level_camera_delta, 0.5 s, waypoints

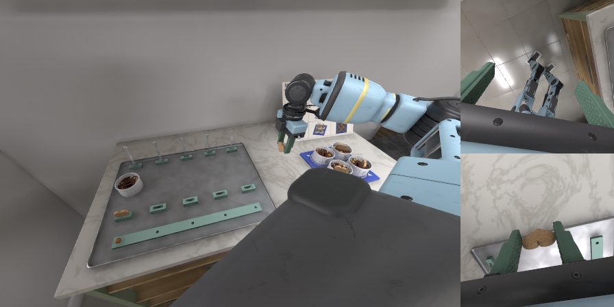R 199 381 467, 0 100 1, 23 1 -97, 44. L -395 203 -126, 0 100 -1, 36 1 93, 110. Base. Head -39 42. Camera 538, 0 67 74, 100 0 0

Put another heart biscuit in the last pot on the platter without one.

R660521558501562500498 L500500500
